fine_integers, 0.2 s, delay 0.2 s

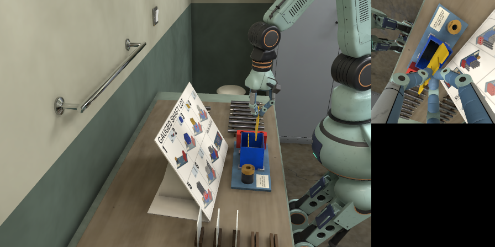R 301 166 231, 0 1 -100, 100 1 0, 0, tips 0 -9 147, 6 5 146, -6 4 146. Base. Camera 351 1222 750, 16 -87 -47, -99 -16 -3
30053,16557,23052,-22073,-22269,-169,0,0,-913,14668,587,452,14605,-564,434,14601,0,0,0

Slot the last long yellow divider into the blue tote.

30059,15078,20885,-22123,-22318,-25,76,-100,587,13868,-863,-608,13539,736,-566,13701,-16,23,-2
